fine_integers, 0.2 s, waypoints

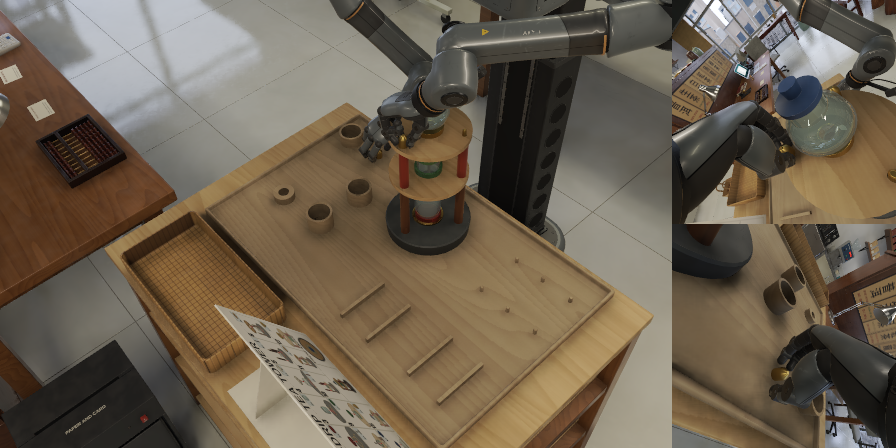R 370 -50 28, 0 -35 -94, 100 1 0, 33, tips 17 22 124, 26 72 125, 6 72 124, -13 41 67. L 493 201 314, 3 -3 -100, -26 97 -4, 9, tips 17 -33 123, 25 -59 125, 6 -59 124, -14 -43 57. Base. Camera 1092 943 1173, -33 -57 -75, -81 58 -9
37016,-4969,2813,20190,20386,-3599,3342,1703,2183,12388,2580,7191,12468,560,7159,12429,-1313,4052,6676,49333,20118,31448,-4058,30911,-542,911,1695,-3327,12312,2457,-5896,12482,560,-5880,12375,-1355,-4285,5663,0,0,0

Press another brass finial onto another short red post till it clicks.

37145,-4918,2787,20190,20394,-3624,3308,1714,2187,12391,2572,7208,12468,560,7137,12419,-1330,3987,6602,49340,20130,30085,-4048,30987,-499,0,2343,-7473,10013,2257,-3343,11282,560,-3876,11273,-1355,-4285,5600,10,0,-1
